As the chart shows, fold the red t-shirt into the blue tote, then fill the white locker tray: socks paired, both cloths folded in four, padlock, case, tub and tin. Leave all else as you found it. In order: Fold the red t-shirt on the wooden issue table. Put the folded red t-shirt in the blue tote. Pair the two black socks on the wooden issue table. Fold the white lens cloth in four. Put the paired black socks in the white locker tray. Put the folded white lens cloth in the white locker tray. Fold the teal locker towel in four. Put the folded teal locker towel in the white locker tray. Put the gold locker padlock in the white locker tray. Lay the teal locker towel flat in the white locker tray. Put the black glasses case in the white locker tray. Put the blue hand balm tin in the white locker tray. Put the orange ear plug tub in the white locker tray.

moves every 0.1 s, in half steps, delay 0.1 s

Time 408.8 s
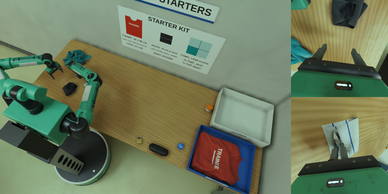C561 R383868489553582477575443468009e414790439 L317843489500600500440500420084e227783464

R507494494e501492503
R507494494500500500506
R504492495
R498492499
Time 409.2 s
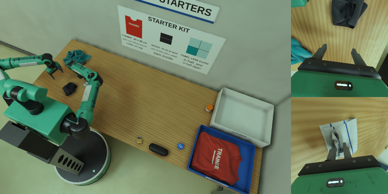C561 R384867489553582477575442468023e415788440 L317843489500600500440500420084e227784464

R490490502
R482488505
R477488507
R474486508502500501503
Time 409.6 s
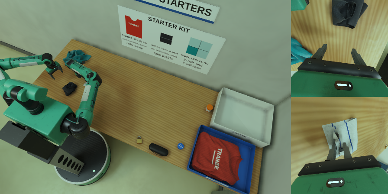C561 R381865490553582477575442468023e413788440 L317843489500600500440500420084e227784464

R477484507503500504500
R485480504504500506503
R498474499507500514500
R509468495510500522505
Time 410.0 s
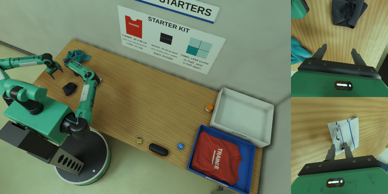C561 R377862492550584478577446467029e410787440 L317843489500600500440500420084e227784464

R517464492512502527500
R519462491513502528504e589470489
R519460491513500528500e586472485
R517462492512500527500e579480482
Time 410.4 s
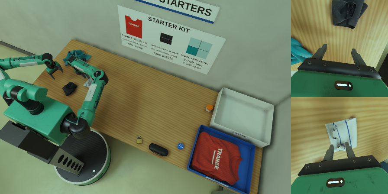C561 R380855490533593486586464462038e427781439 L317843489500600500440500420084e227784465

R512470492508500521500
R510478493505500513500
R504488495503500508500
hold
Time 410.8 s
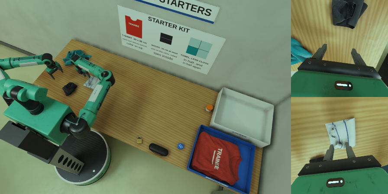C561 R382849489520598492590478461038e440777436 L317843489500600500440500420084e227783464

hold
hold
R510504493501500503503 L509502491502500501504
R520510490502500505505 L519508482502500501510
R535516486506500511500 L535516472
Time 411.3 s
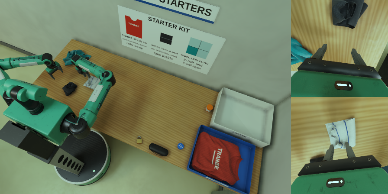C561 R383850489518598492590480461038e442778435 L317843489500600500440500420085e227784465

R547522484507500514503 L546522464500500500507
R552526482508500517500 L551526457
R550526482508500517500 L551526457500500500506
R550526482508500517500e568520459 L548526458e542518528
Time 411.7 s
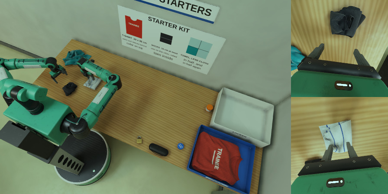C561 R391855486509600496591490460046e455782429 L326848482500600500440500420101e233787469

R548524483508500517504e561516460 L545524461500500500503
R538520485505500513500 L537518469
R527512488505500509500 L528512478
R514504493 L514506489
